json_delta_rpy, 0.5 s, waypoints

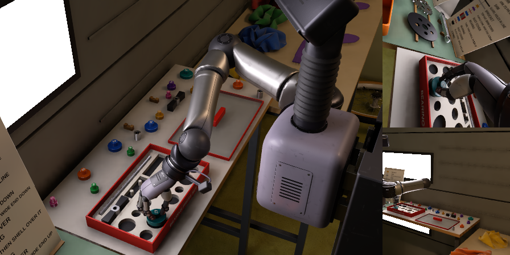R 344 98 49, 1 -1 -100, 70 72 1, 13, tips 13 24 104, 20 48 105, 6 52 105, -9 36 48. Base. Camera -88 762 914, 36 -70 -61, -89 -46 0

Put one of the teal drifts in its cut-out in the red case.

{"arm": {"position": {"x": -1.0, "y": 0.8, "z": -13.5}, "rotation": {"roll": -0.6, "pitch": -1.9, "yaw": 0.0}, "grip": 0.00, "thumb": {"thumb_x": 0.2, "thumb_y": 7.5, "thumb_z": -1.9}, "index": {"index_x": -0.7, "index_y": -3.0, "index_z": -1.0}, "middle": {"middle_x": -0.2, "middle_y": -4.0, "middle_z": -1.5}, "ring": {"ring_x": 0.0, "ring_y": 0.0, "ring_z": -0.1}}, "base": {"forward": -0.1, "left": -0.1, "turn_left": 0.0}}
